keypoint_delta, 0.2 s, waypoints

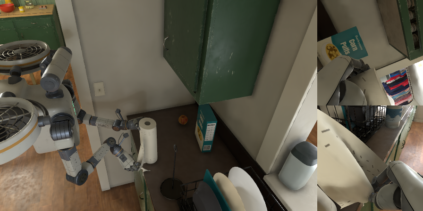R -117 1126 899, 54 80 27, 44 1 -90, 0, tips 5 48 122, 21 43 123, 3 59 131, -13 47 122, -27 49 109. L -66 927 1041, 59 -33 -73, -79 -3 -62, 87, tips 9 9 123, 22 -93 127, 4 -93 127, -12 -94 123, -29 -106 101. Camera 2107, 0 60 80, 100 -1 0

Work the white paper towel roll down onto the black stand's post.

R490504497496503496496503496t514529486i497487493m503479489r500500500l500500500 L495500500515500511490501493t506470504i499508500m500516498r500502499
